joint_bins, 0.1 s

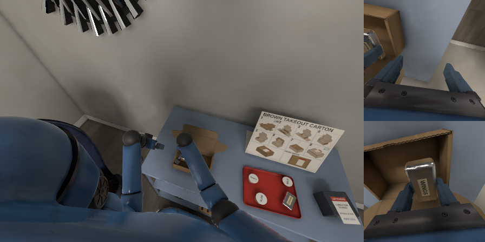R joints -46 20 78 -10 -89 43, 470 129 914, 24 0 -97, -3 100 0, 55. L joints 27 -11 122 18 -92 -24, 423 313 962, 42 -13 -90, 3 99 -13, 94. Torso joints 782. Base. Head 20 52. Camera 101 26 1701, 58 21 -79, 34 -94 0

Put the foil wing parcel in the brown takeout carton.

128 128 118 128 138 130 144 128 128 128 128 128 128 255 128 128 128 128 128 128
